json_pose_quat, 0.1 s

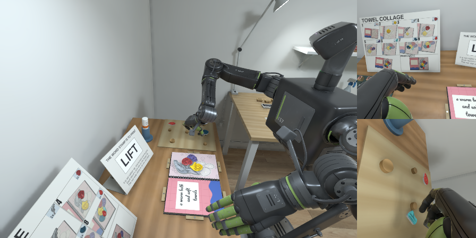R 424 -230 892, -31 -28 -91, 67 -74 0, 33, tips 16 14 109, 16 79 109, 7 43 74, -10 41 64, -22 40 58. L 449 298 1059, 11 -46 -88, -97 -25 0, 96, tips 15 12 123, 21 -106 124, 4 -106 125, -13 -107 122, -28 -104 102. Base. Camera 623 543 1454, -12 -85 -52, -99 12 3
{"right": {"position": [0.424, -0.230, 0.892], "rotation": [0.077, 0.912, 0.351, -0.200], "gripper": 0.033, "thumb": [0.016, 0.014, 0.109], "index": [0.016, 0.079, 0.109], "middle": [0.007, 0.043, 0.074], "ring": [-0.010, 0.041, 0.064], "little": [-0.022, 0.040, 0.058]}, "left": {"position": [0.449, 0.298, 1.059], "rotation": [0.150, 0.768, -0.593, 0.191], "gripper": 0.096, "thumb": [0.015, 0.012, 0.123], "index": [0.021, -0.106, 0.124], "middle": [0.004, -0.106, 0.125], "ring": [-0.013, -0.107, 0.122], "little": [-0.028, -0.104, 0.102]}, "base": [0.000, 0.000, 0.000]}

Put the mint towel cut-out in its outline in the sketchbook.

{"right": {"position": [0.417, -0.255, 0.884], "rotation": [0.064, 0.928, 0.303, -0.208], "thumb": [0.016, 0.013, 0.109], "index": [0.015, 0.079, 0.109], "middle": [0.007, 0.044, 0.073], "ring": [-0.010, 0.041, 0.065], "little": [-0.021, 0.040, 0.059]}}
